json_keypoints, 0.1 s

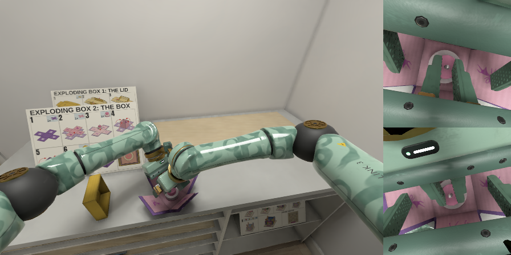R 508 2 73, 37 26 -89, 58 -82 0, 106. L 508 0 54, -41 -29 -86, -57 82 0, 16. Base. Camera 178 -16 530, 81 -15 -56, -18 -98 0
{"right": {"points": [464.0, -28.8, 180.1, 472.0, 53.8, 73.0, 544.4, -49.0, 73.0]}, "left": {"points": [557.3, 34.5, 157.7, 497.6, 14.6, 53.9, 518.1, -15.0, 54.0]}, "base": [0.0, 0.0, 0.000]}

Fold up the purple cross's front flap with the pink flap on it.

{"right": {"points": [454.2, -36.9, 206.6, 462.0, 45.6, 99.5, 534.4, -57.3, 99.3]}, "left": {"points": [557.4, 34.6, 163.9, 497.3, 14.7, 60.3, 517.8, -14.8, 60.4]}}
